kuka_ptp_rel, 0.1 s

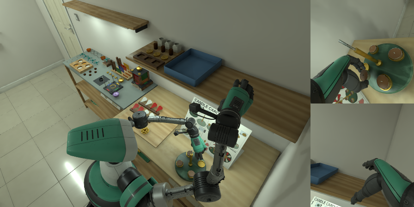R joints 128 39 -19 73 62 -96 25, 465 -303 676, 63 44 -64, 73 -5 68, 96, tips 15 -12 123, 21 106 124, 4 106 125, -13 107 122, -28 104 102. L joints 93 -1 -76 62 105 -71 -63, 498 -189 83, 14 -9 -99, 49 87 -1, 32, tips 15 -23 124, 24 -70 125, 6 -70 125, -10 -43 56, -22 -42 51. Torso joints 192. Base. Camera -23 -514 1133, 43 58 -70, 75 -66 -9

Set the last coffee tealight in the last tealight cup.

R: PTP_REL {A1 -0.14, A2 0.01, A3 0.01, A4 0.15, A5 0.01, A6 0.01, A7 0.08}
L: PTP_REL {A1 1.33, A2 -1.90, A3 -2.65, A4 -1.77, A5 2.57, A6 1.65, A7 -0.78}
L: GRIP(16.8)
